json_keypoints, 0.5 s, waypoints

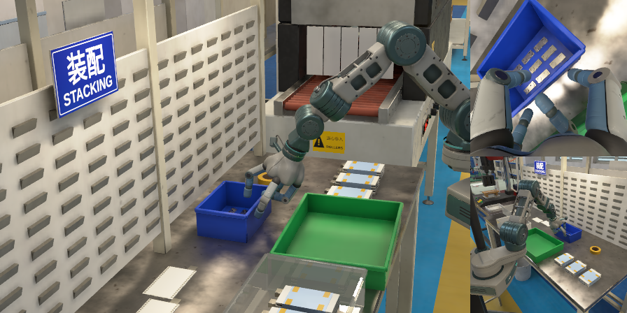R 400 567 73, 31 31 -90, -64 -63 -44, 21, tips 0 -56 157, 60 0 158, 0 -16 129, -60 0 158. Camera -1061 1269 798, 87 -36 -34, -40 -92 -3
{"arm": {"points": [362.4, 530.0, 180.6, 412.6, 580.0, 81.7, 386.7, 554.1, 63.8], "thumb": [0.0, -56.0, 157.4], "index": [59.8, 0.0, 157.5], "middle": [0.0, -16.2, 129.2], "ring": [-59.8, 0.0, 157.5]}}

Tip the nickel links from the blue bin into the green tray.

{"arm": {"points": [365.3, 533.4, 145.6, 415.6, 583.8, 46.9, 389.9, 558.1, 29.1], "thumb": [0.0, -55.8, 157.3], "index": [59.9, 0.0, 158.0], "middle": [0.0, -16.5, 129.3], "ring": [-59.9, 0.0, 158.0]}}
